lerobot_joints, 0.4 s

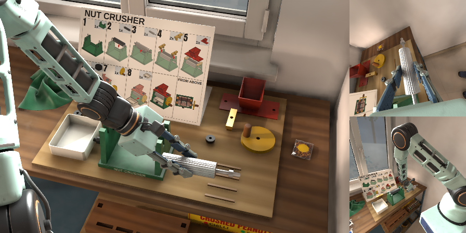R joints -49 49 -31 124 -68 21 -8, 485 -22 143, 36 -58 -73, -93 -28 -23, 38. Torso joints 449. Base. Camera -100 -344 948, 61 37 -70, 52 -85 0
{"j1.pos": -49.4, "j2.pos": 49.1, "j3.pos": -31.3, "j4.pos": 124.1, "j5.pos": -67.5, "j6.pos": 21.3, "j7.pos": -7.9, "grip.pos": 28, "t1.pos": 449.2, "forward.pos": 0.0, "left.pos": 0.0, "turn_left.pos": 0.0}

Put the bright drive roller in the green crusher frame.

{"j1.pos": -71.8, "j2.pos": 49.0, "j3.pos": -40.8, "j4.pos": 130.7, "j5.pos": -75.6, "j6.pos": 20.1, "j7.pos": 20.9, "grip.pos": 20, "t1.pos": 449.4, "forward.pos": 0.0, "left.pos": -0.1, "turn_left.pos": 0.0}
